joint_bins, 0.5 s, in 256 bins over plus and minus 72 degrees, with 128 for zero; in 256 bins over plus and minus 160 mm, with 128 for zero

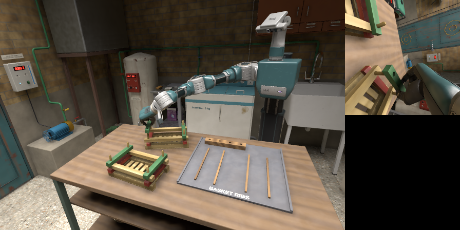R joints 78 38 -72 45 26 -94 44, 647 -496 987, -45 -37 -82, 62 -79 2, 9, tips 15 29 124, 16 61 126, 7 44 65, -9 40 59, -20 38 54. Torso joints 707. Base. Camera 1298 237 1427, -71 -60 -38, -62 78 -6

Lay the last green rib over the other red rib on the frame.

126 127 128 127 128 130 129 0 128 128 128 128 128 128 128 128 128 128 128 128 128 128 128 128 128 128 128
